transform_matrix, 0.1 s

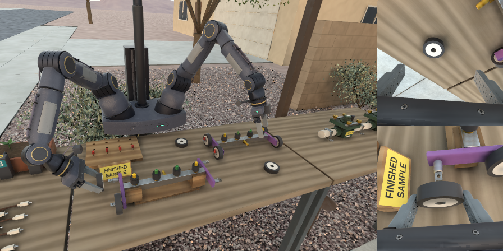R 519 -270 61, 1 70 -71, 100 -1 0, 69. L 528 450 185, 28 25 -93, -66 75 0, 110. Base. Camera 1186 -211 641, -81 35 -47, 37 93 6
right matrix: 0.004 1.000 0.007 0.519 0.711 -0.007 0.704 -0.270 0.704 0.002 -0.711 0.061; gripper: 0.069
left matrix: -0.696 -0.661 0.280 0.528 -0.614 0.750 0.247 0.450 -0.373 0.000 -0.928 0.185; gripper: 0.110
base: 0.000 0.000 0.000

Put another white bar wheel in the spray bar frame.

right matrix: 0.004 1.000 0.007 0.518 0.710 -0.007 0.704 -0.266 0.704 0.002 -0.710 0.060; gripper: 0.059
left matrix: -0.696 -0.662 0.280 0.528 -0.614 0.750 0.246 0.450 -0.373 -0.001 -0.928 0.185
